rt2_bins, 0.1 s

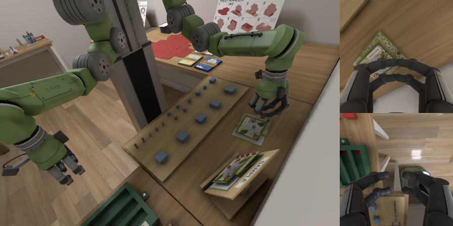R 300 -515 910, 0 4 -100, -100 -1 0, 22, tips 18 -19 131, 18 19 130, -18 19 131, -18 -19 130. L 617 72 846, 5 -5 -100, 61 79 0, 0, tips 19 7 129, 18 -5 129, -18 -6 130, -18 6 130. Base. Camera 731 -429 1312, -60 43 -67, 70 69 -18

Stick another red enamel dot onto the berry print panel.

0 128 128 128 128 128 128 211 128 128 128 128 128 128 128 128 128 128 128 128 129 128 125 124 130 128 255 128 131 130 128 124 130 128 124 130 128 132 130 128 128 128
